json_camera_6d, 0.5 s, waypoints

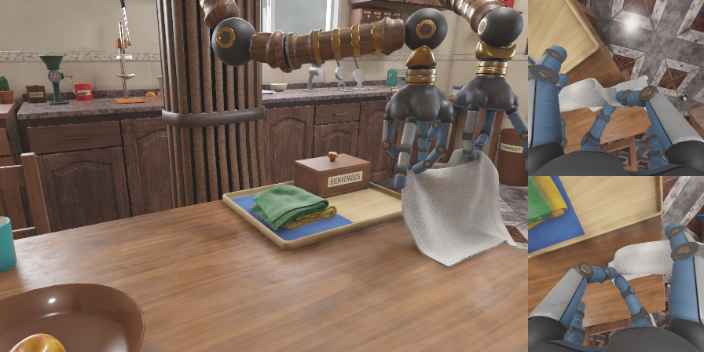R 329 -19 807, 4 96 29, 84 13 -52, 1, tips 0 -12 175, 116 0 177, 0 9 174, -115 0 177. L 492 -49 859, -8 97 23, 74 -10 67, 4, tips 0 13 176, 116 0 177, 0 -10 174, -116 0 177. Base. Camera 389, 0 -95 -30
{"right": {"position": [0.329, -0.019, 0.807], "rotation": [0.538, -0.261, 0.802, 0.842, 0.127, -0.524], "gripper": 0.001, "thumb": [0.000, -0.012, 0.175], "index": [0.116, 0.000, 0.177], "middle": [0.000, 0.009, 0.174], "ring": [-0.115, 0.000, 0.177]}, "left": {"position": [0.492, -0.049, 0.859], "rotation": [-0.672, -0.220, 0.707, 0.737, -0.097, 0.669], "gripper": 0.004, "thumb": [0.000, 0.013, 0.176], "index": [0.116, 0.000, 0.177], "middle": [0.000, -0.010, 0.174], "ring": [-0.116, 0.000, 0.177]}, "base": [0.000, 0.000, 0.000]}

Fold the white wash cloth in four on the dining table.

{"right": {"position": [0.290, -0.061, 0.776], "rotation": [0.467, -0.270, 0.842, 0.883, 0.093, -0.460], "gripper": 0.000, "thumb": [0.000, -0.006, 0.172], "index": [0.117, 0.000, 0.177], "middle": [0.000, 0.001, 0.169], "ring": [-0.116, 0.000, 0.177]}, "left": {"position": [0.450, -0.089, 0.840], "rotation": [-0.746, -0.204, 0.634, 0.661, -0.115, 0.741], "gripper": 0.000, "thumb": [0.000, 0.008, 0.172], "index": [0.116, 0.000, 0.176], "middle": [0.000, -0.002, 0.169], "ring": [-0.116, 0.000, 0.176]}, "base": [0.000, 0.000, 0.000]}
